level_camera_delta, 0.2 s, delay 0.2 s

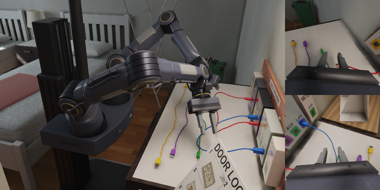R 240 504 720, 12 72 -68, -98 -1 -19, 34. L 364 507 1120, 52 67 53, 71 0 -70, 34. Base. Camera 610, 0 44 90, 100 0 0

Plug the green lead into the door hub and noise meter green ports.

R470538481498535500500 L490537536500466500500 B500500500
